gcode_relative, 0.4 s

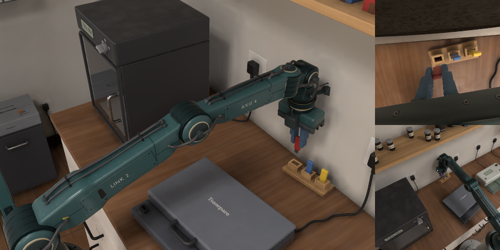R 692 1 116, 14 2 -99, 15 -99 0, 17. Camera 3 -582 825, 40 69 -61, 85 -52 -2

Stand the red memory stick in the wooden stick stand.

G91 G1 X5.0 Y0.9 Z-35.7 A0.0 B0.0 C0.0 S0.4
